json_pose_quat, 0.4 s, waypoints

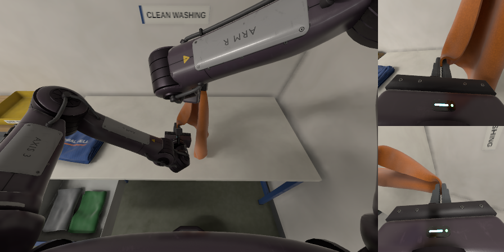R 599 -36 1331, 81 -24 -54, 53 -8 84, 4. L 575 58 1117, 97 10 -21, 5 -98 -20, 3. Base. Head 0 50. Camera 135 1 1644, 64 0 -77, 0 -100 0
{"right": {"position": [0.599, -0.036, 1.331], "rotation": [0.397, 0.683, 0.549, 0.274], "gripper": 0.004}, "left": {"position": [0.575, 0.058, 1.117], "rotation": [0.095, -0.775, 0.041, -0.623], "gripper": 0.003}, "base": [0.000, 0.000, 0.000], "head": [-0.001, 0.871]}

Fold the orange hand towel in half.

{"right": {"position": [0.587, -0.052, 1.324], "rotation": [0.378, 0.658, 0.573, 0.310], "gripper": 0.000}, "left": {"position": [0.567, 0.082, 1.138], "rotation": [0.104, -0.810, 0.135, -0.562], "gripper": 0.000}}
